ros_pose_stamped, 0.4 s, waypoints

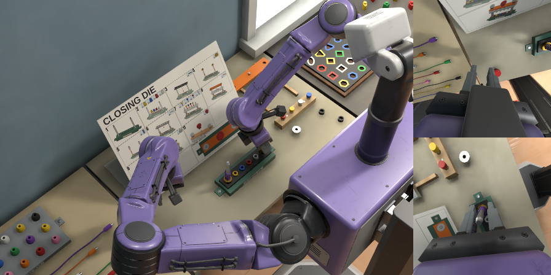R 399 -79 62, -9 -33 -94, -97 26 0, 26. L 429 263 131, 0 0 -100, -50 -87 0, 26. Base. Camera -234 704 1496, 43 -39 -81, -69 -72 -2
right_pose: {position: {x: 0.3988, y: -0.0791, z: 0.0620}, orientation: {x: 0.600, y: -0.781, z: 0.105, w: 0.138}}
right_gripper: {position: 0.0263}
left_pose: {position: {x: 0.4290, y: 0.2633, z: 0.1314}, orientation: {x: 0.966, y: -0.258, z: -0.001, w: 0.001}}
left_gripper: {position: 0.0262}
base: {forward: 0.0000, left: 0.0000, turn_left: 0.000}

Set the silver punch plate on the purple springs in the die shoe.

right_pose: {position: {x: 0.3972, y: -0.0860, z: 0.0743}, orientation: {x: 0.602, y: -0.781, z: 0.102, w: 0.132}}
left_pose: {position: {x: 0.4290, y: 0.2631, z: 0.1319}, orientation: {x: 0.966, y: -0.258, z: -0.001, w: 0.001}}
base: {forward: -0.0001, left: 0.0000, turn_left: 0.000}
